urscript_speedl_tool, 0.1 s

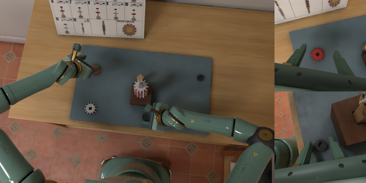R 14 1092 131, -56 82 12, 19 -2 98, 43. L -218 1016 356, 33 82 46, 82 -1 -57, 70. Base. Camera 1125, -2 98 22, 100 2 0

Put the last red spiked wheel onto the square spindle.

speedl(in_tool([0.000, 0.000, 0.000, 0.00, 0.00, 0.00]), a=5) # right
rq_move(155) # right
speedl(in_tool([0.000, 0.000, 0.000, 0.00, 0.00, 0.00]), a=5) # left
rq_move(93) # left
set_base([0.000, 0.000, 0.00])
